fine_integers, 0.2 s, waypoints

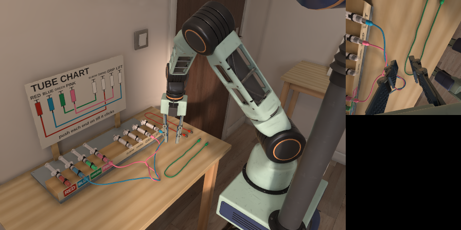R 430 -28 120, 0 2 -100, -83 -56 -1, 32. Base. Camera -118 660 781, 53 -66 -53, -76 -64 4
42986,-2794,12000,-27614,14607,193,3156,0,0,0

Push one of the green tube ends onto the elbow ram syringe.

41224,-8716,11865,-26303,17030,177,3157,-3,0,0
